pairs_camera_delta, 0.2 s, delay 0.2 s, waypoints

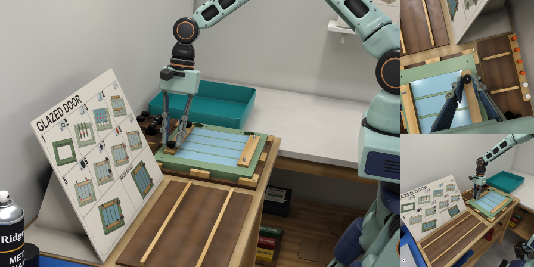R -73 10 1727, -14 98 14, -98 -16 15, 24. Base. Camera 1534, 9 -93 -35

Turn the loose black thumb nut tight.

position x=+0 y=+2 z=-1 rotation rx=+10.0 ry=-38.2 rz=-8.6 grip=+11 | base forward=+0 left=+0 turn_left=+0.0
